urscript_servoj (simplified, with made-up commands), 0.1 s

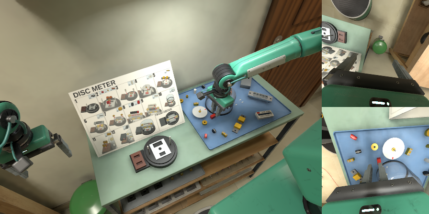R joints 106 45 -117 120 -87 71 -21, 490 -194 66, 0 0 -100, 100 3 0, 19. L joints 117 75 -96 109 -76 107 -144, 479 442 271, -1 -1 -100, 0 100 -1, 110. Torso joints 599. Base. Camera 109 242 763, 59 -26 -76, -48 -87 -7
right: servoj([1.8524, 0.7898, -2.0339, 2.0880, -1.5207, 1.2465, -0.3598])
right: rq_move(211)
left: servoj([2.0353, 1.3172, -1.6700, 1.9097, -1.3307, 1.8613, -2.5186])
left: rq_move(0)
set_torso([0.599])
set_base([0.000, 0.000, 0.0000])

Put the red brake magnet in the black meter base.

right: servoj([1.8459, 0.7803, -2.0479, 2.0483, -1.5208, 1.2320, -0.4095])
left: servoj([2.0334, 1.3205, -1.6711, 1.9145, -1.3325, 1.8583, -2.5178])
set_torso([0.601])
set_base([0.000, 0.000, -0.0003])
